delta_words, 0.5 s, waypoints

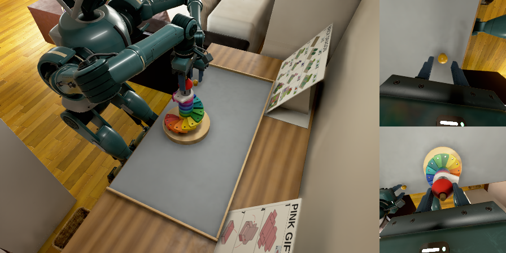R -18 571 663, 0 100 0, -35 0 -94, 47. L 24 768 928, 0 100 0, -84 0 54, 44. Base. Camera 1564, 0 78 63, 100 1 0

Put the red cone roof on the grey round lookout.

R down 1 tipaway 0 close 9 L down 31 B500500500
